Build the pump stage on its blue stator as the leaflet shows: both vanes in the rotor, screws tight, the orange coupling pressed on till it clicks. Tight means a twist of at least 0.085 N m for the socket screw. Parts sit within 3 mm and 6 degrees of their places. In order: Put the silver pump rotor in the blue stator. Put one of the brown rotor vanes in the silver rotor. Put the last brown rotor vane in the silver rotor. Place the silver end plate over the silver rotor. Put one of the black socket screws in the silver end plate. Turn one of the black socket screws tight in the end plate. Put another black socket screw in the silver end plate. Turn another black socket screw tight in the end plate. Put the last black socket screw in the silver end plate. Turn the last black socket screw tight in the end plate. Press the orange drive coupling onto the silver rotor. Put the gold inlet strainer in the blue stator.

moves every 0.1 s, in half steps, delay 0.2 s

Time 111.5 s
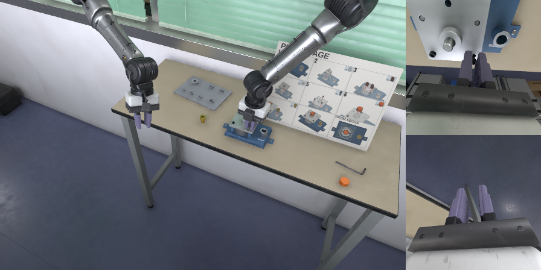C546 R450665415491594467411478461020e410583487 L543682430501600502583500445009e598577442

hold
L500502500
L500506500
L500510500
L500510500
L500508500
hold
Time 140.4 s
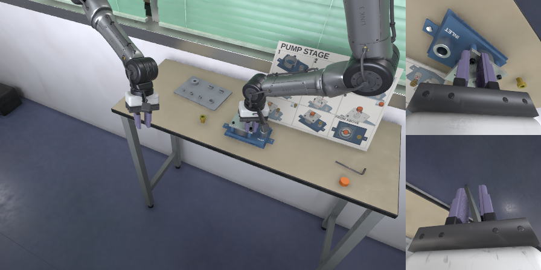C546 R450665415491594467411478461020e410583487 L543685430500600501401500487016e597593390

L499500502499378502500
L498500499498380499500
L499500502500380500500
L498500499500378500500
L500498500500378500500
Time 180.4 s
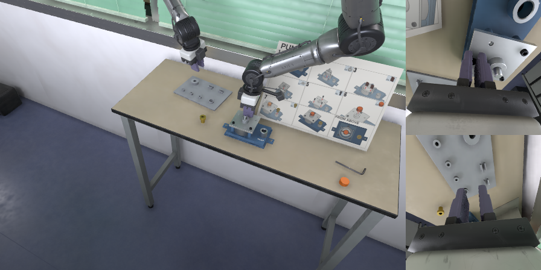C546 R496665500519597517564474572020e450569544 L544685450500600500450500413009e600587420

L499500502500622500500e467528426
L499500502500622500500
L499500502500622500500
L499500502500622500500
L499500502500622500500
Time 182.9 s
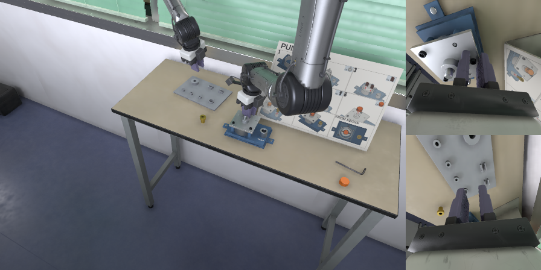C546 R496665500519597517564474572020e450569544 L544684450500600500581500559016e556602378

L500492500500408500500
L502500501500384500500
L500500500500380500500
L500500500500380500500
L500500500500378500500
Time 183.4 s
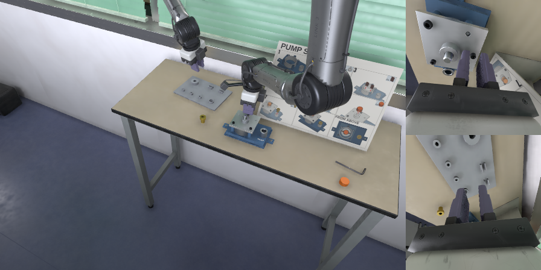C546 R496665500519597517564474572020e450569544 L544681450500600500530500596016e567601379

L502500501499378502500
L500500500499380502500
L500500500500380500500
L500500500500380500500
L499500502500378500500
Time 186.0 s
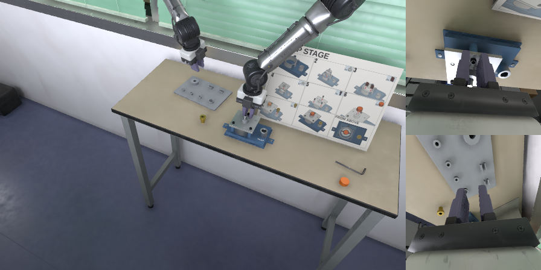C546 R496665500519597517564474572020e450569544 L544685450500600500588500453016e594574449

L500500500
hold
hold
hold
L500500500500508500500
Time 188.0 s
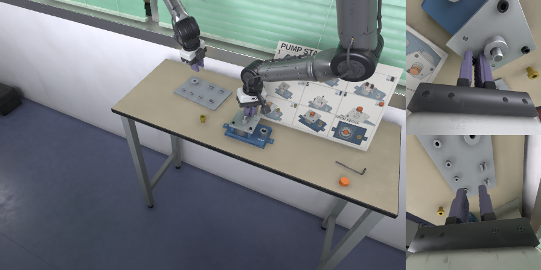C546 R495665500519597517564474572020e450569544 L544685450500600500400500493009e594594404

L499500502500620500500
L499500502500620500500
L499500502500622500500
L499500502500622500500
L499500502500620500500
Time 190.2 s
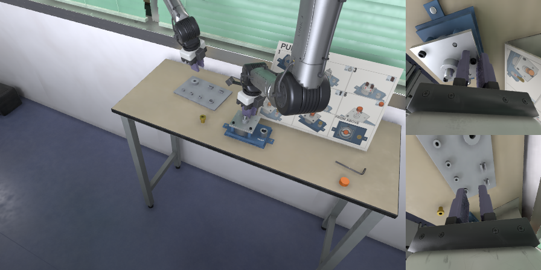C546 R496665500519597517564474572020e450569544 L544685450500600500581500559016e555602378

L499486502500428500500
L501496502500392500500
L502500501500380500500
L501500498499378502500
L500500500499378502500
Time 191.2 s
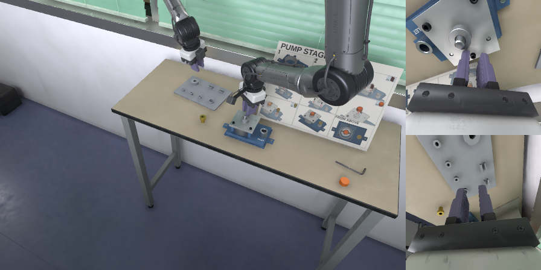C546 R496665500519597517564474572020e450569544 L544681450500600500446500584016e582599388

L500500500500378500500
L499500502499380502500e538478556
L499500502498378501500
L500500500498378499500
L500500500500378500500
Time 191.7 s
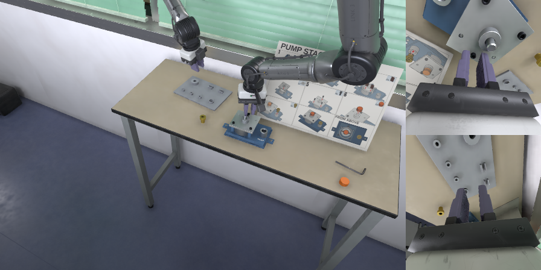C546 R496665500519597517564474572020e450569544 L544681450500600500400500492016e595593401

L500498500500380500500
L500498500500380500500
L499500502500378500500
L500500500499378502500
L500500500500378500500e498466581
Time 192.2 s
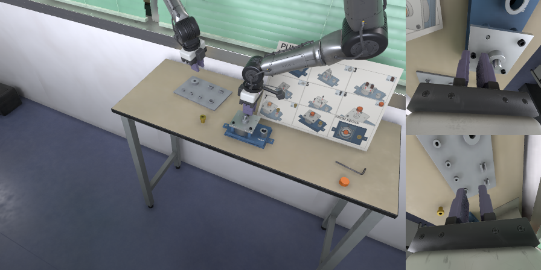C546 R496665500519597517564474572020e450569544 L544681450500600500460500409016e602586419

L500498500500380500500
L498508499498404499500
L501520502498450499500
L500524500
L499514498
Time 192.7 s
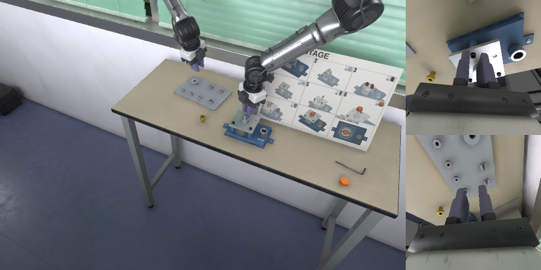C546 R496665500519597517564474572020e450569544 L544682450500600500557500418016e601577440

hold
hold
hold
L500500500500500500484
hold
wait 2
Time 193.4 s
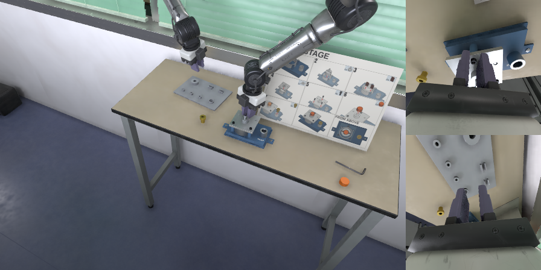C546 R496665500519597517564474572020e450569544 L544685450500600500562500422016e598578441

hold
hold
L500500500500524500500
L499500502500568500500e513522447
L499500502500600500500
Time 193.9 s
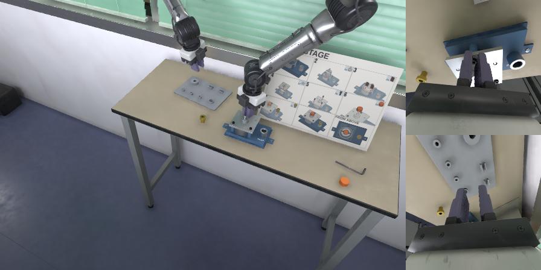C546 R496665500519597517564474572020e450569544 L544685450500600500561500421009e598578441

L500500500500612500500
L500500500500614500500
L500500500500614500500
L500500500500614500500
L500500500500614500500
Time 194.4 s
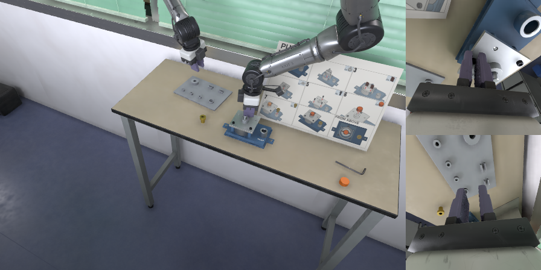C546 R496665500519597517564474572020e450569544 L544685450500600500476500403009e600585424

L500500500500614500500
L500500500500614500500e471528432
L500500500500614500500
L500500500500612500500
L500500500500612500500
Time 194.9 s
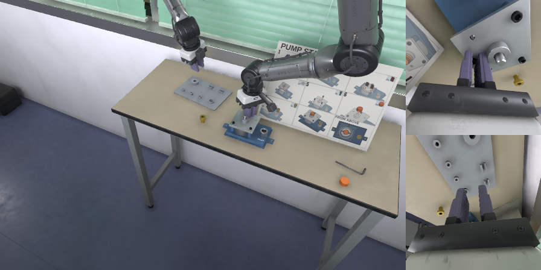C546 R496665500519597517564474572020e450569544 L544685450500600500405500469009e596592407

L500500500500614500500
L500500500500614500500
L500500500500614500500
L498500499500614500500
L498500499500614500500
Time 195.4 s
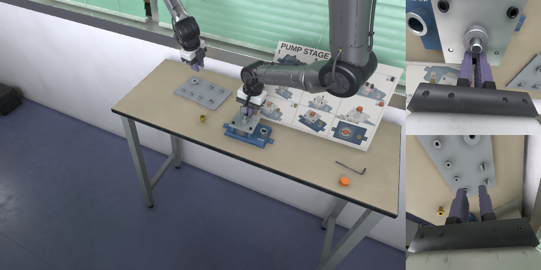C546 R495665500519597517564474572020e450569544 L544685450500600500423500563009e586598393

L498500499500616500500
L498500501500616500500
L498500501500614500500
L499500502500614500500
L500500500500590500500
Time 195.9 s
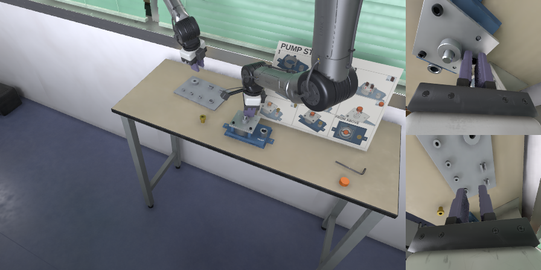C546 R496665500519597517564474572020e450569544 L544685450500600499513501599009e571601383

L500500500501548498500
hold
hold
hold
L500500500500500500510
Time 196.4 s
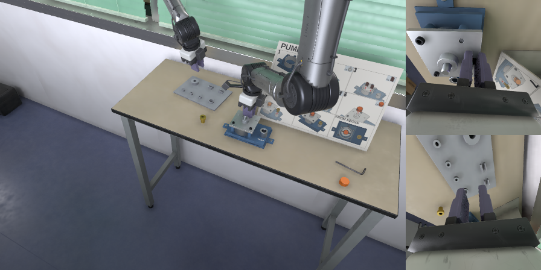C546 R496665500519597517564474572020e450569544 L544685450500600500560500580008e560602379

L500500500500500500508
hold
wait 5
L500486500500498500530
L503474497500494500500
L514466487500480500500
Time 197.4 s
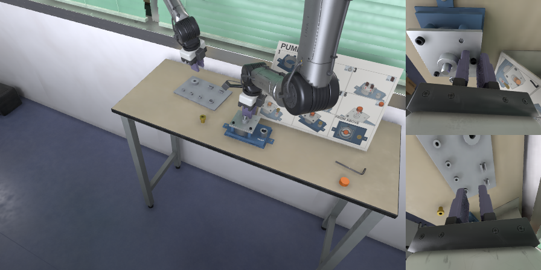C546 R496665500519597517564474572020e450569544 L544685450500600500560500580016e560602379

L525466476499466498500
L542478462497446495500
L553494450497430495500
L562506442495420495500
L564510443493416494500
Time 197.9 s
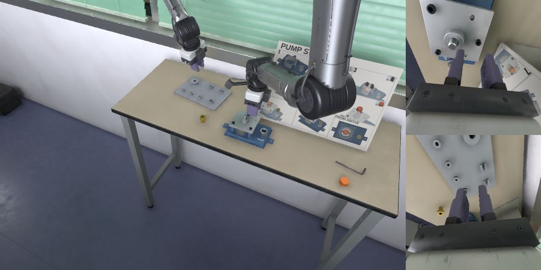C546 R496665500519597517564474572020e450569544 L548678445502600499540500592036e569600373

L562512442493414496500
L562512442493416496500
L562512440491416495500
L562512442489416495500
L562512440488416497500
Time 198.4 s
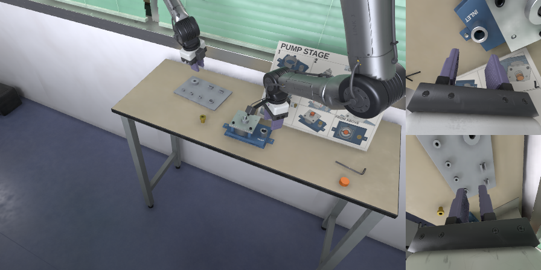C546 R496665500520597517564474572020e450569544 L564680430508600498467504594046e591592368

L562512440488416497500
L562512440487416496500e548464491
L562510442487416496500
L562510442484416498500
L564510443484416498500
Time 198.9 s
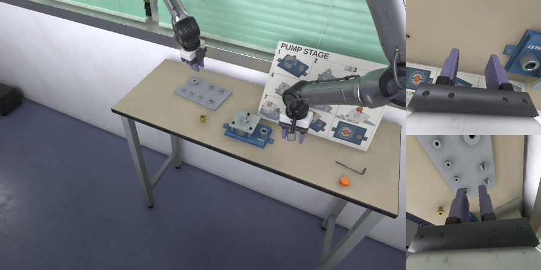C546 R496665500520597517564474572020e450569544 L580683415514599496412514546046e606582366

L562512442482418497500
L560512440482418497500
L562512442480418498500
L564510443480418498500
L562510442480418498500
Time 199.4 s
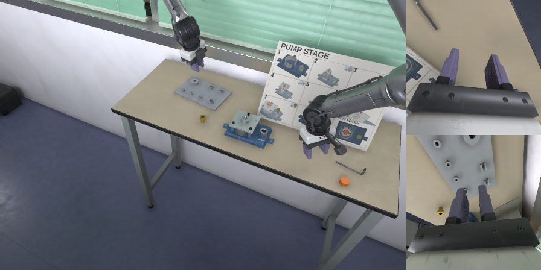C546 R496665500519597517564474572020e450569544 L596686400520598494406518472046e616574367

L560510440477418500500
L557510445477424500500
L553510452480432498500
L537506463485450500500
L525504476490466499500
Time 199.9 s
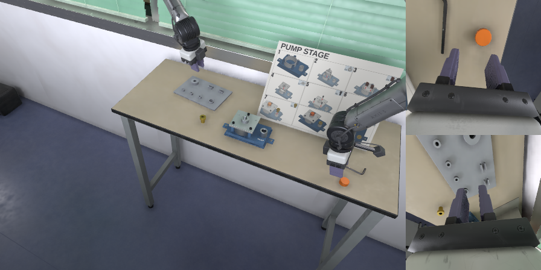C546 R496665500519597517564474572020e450569544 L612689386526596492449507414046e622568369

hold
L503502497498494499500
hold
hold
L500508500500502500500
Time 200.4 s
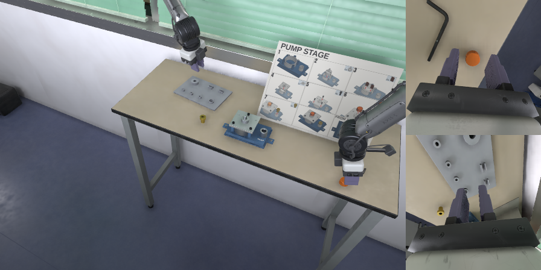C546 R496665500519597517564474572020e450569544 L618690380528596492474500404046e624567370

L498518499
L498528499
L499532498
L501526498
L500516500
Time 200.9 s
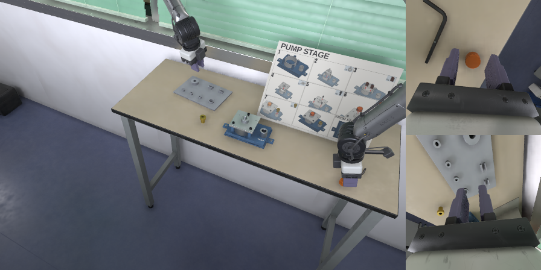C546 R496665500519597517564474572020e450569544 L618693380528596492473500404046e622570372

L500506500
hold
hold
hold
L500500500500502500460
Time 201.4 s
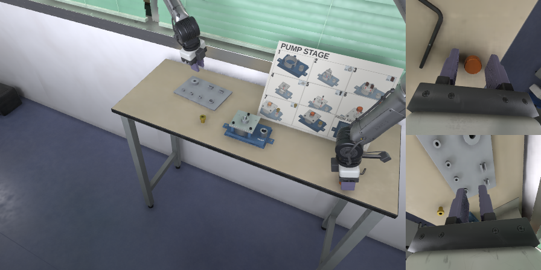C546 R496665500519597517564474572020e450569544 L618697380528596492473500404046e619573373

L500500500500502500460
L500500500500500500460
L500500500500500500460
L500500500500500500464
hold
hold
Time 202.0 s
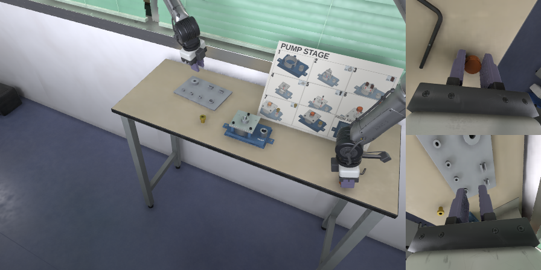C546 R496665500519597517564474572020e450569544 L618697380528596492473500404027e619573373

hold
L498494501500498500500
L492484506499494502500
L478472519499482504500
L456464538498466508500
L433462556497448512500e520484518
L414468571496434513500e515494537
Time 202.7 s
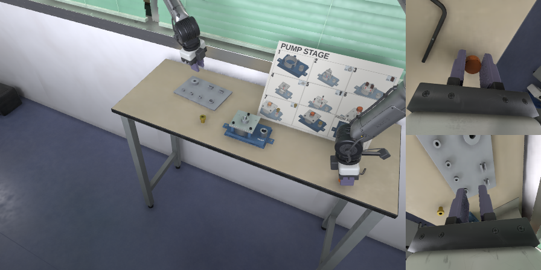C546 R496665500519597517564474572020e450569544 L616694381527596493478499402027e621571373

L401472578496426513500e509504557
L398474584499422512500e505510570
L398472584499422510500e501512577
L398472584502422509500
L398472584504422507500
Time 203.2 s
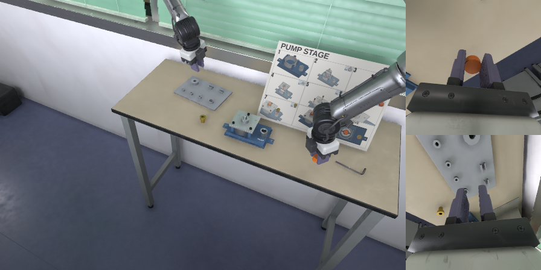C546 R496665500519597517564474572020e450569544 L594685399518598503535497406027e625570384

L398474582505420505500
L398474582507420504500
L398472584508422502500
L398472582511424499500e454508612
L398472582513424497500e444506611
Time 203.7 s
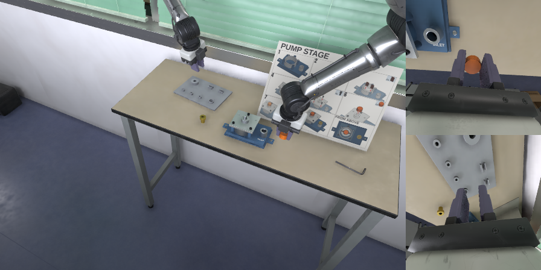C546 R496665500519597517564474572020e450569544 L568678420506599516587503452027e621573409

L405478573513430497500
L422488565514440496500
L443500547509458496500
L465508528507474498500
L487510511
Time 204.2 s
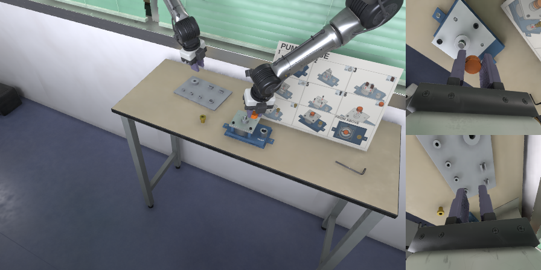C546 R496665500519597517564474572020e450569544 L544673439495596526599502513027e607574436

L497506503500496500500
hold
L499500502500500500500
hold
hold
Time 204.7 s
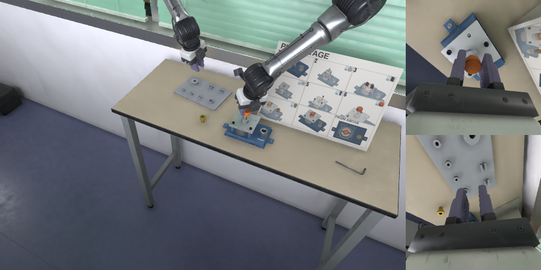C546 R496665500519597517564474572020e450569544 L539674443492596528597500525027e602575441

L501504498
L499508498501500498500
L499514498
L499516498
L501516498
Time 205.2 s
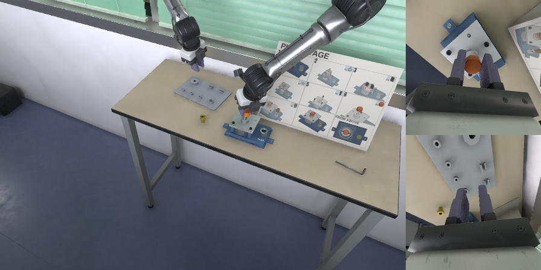C546 R496665500519597517564474572020e450569544 L539675443493596528597500525027e602576441

L500516500
L500520500
L500520500
L501520498
L501514498
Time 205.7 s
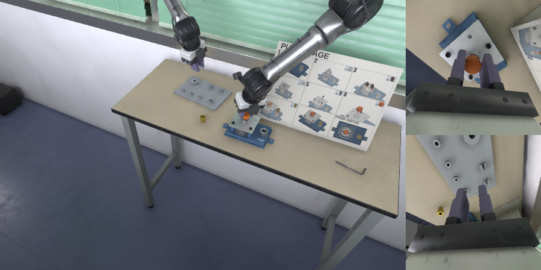C546 R496665500519597517564474572020e450569544 L539678443493596528597499525027e600577440

hold
hold
L501510498
L501506498
L501502498
L501498498
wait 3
R500500500500500500522 L500498500502500501516
hold
L500498500500500500500
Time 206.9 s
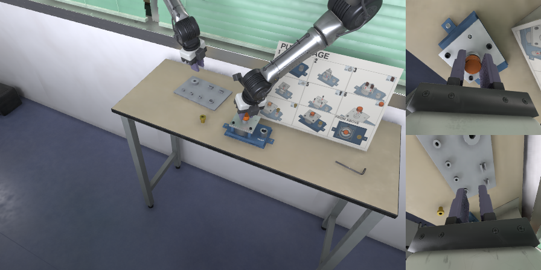C546 R496665500519597517564474572020e450569544 L539679443493596528597499525027e600578440

hold
hold
hold
hold
hold
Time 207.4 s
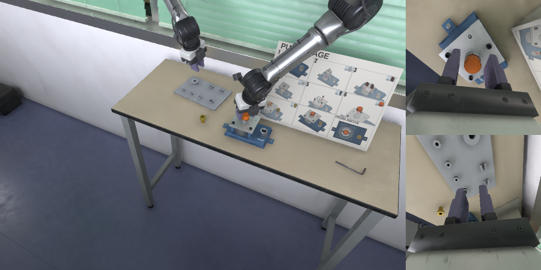C546 R496665500519597517564474572026e450569544 L539678443493595529597500525043e600578440

hold
hold
R501502496498492499500 L501494498
R501506488493478496500 L499482498
R503512476488458492500 L494468486498500501500e515490498
R505516468480438490500 L484458467495500505500
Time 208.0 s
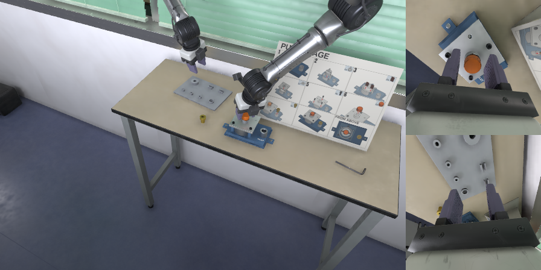C546 R496665500519597517563474573042e450569544 L539678443493595529597500525043e600577440

R505518460476426489500 L471460440490498507500
R505518458474422489500 L457470417485498508500
R504518457476422489500 L447480398483498510500
R504520457475422491500 L444486387480498511500
R505520458475422493500 L444490387480498513500e483536458
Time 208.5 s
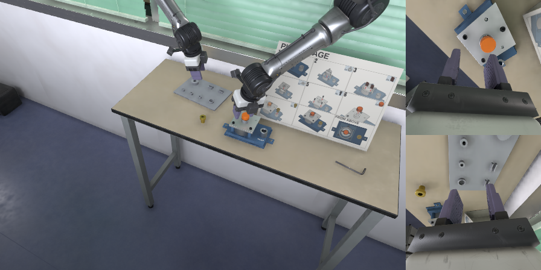C546 R497669492520597511514486598042e444576536 L533669432489597522596505526043e603577438

R505518460474422495500 L442490386480498513500e480538453
R505518460474422495500 L445490391480496513500e477536454
R505518460474422497500 L449490399482496512500e476530460
R505520458473422499500 L460494418485498508500
R505518458473422499500 L472494443490500506500
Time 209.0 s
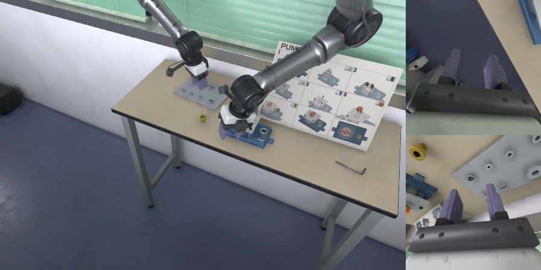C546 R498674481520598503447508584042e437583523 L519666403478597505595520526043e598586428

R505518458473422501500 L484498469495500505500
R505518460474422503500 L493498488
R505518460474422503500 L499500498
R504518457474422505500
R504518457474422505500
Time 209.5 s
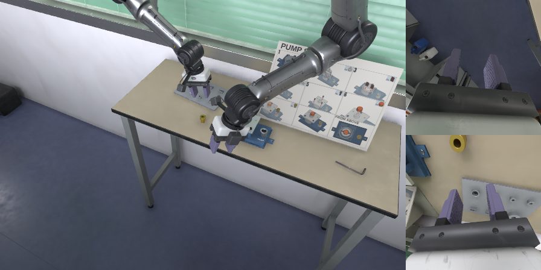C546 R499679470521598494406522527042e432589509 L512665390473596497593527525043e594590422

R505520460473422507500
R505518460473422509500
R507518460474424511500
R504516462476432510500
R504514470481446507500
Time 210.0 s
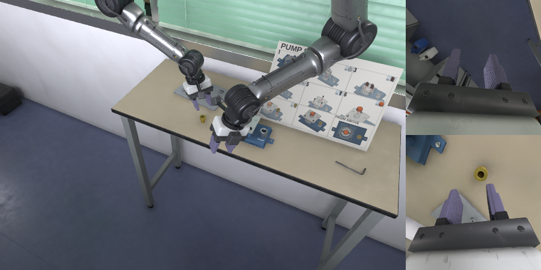C546 R501684460522596486412514455042e428593491 L512665390473596497593527525043e594590422

R500508484488466505500
R502502494495486503500
hold
hold
R500516500
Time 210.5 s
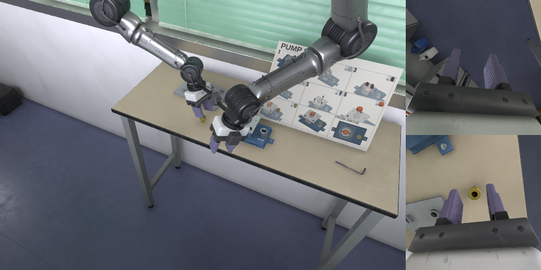C546 R501687453523596481436500423042e427594480 L512665390473596497593527525043e594590422

R500530500
R502532501
R502524501
R500514500
hold
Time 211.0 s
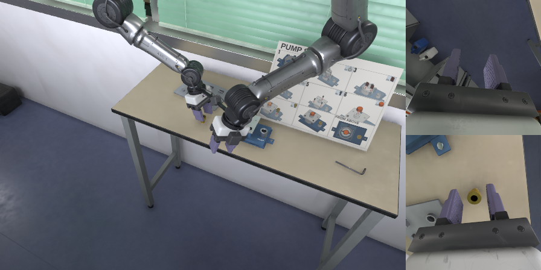C546 R501691453523596481436500423042e430596479 L513665390473596497593527525043e594590422

hold
hold
R500500500500500500460
R500500500500500500460
R500500500500500500460
R500500500500500500460
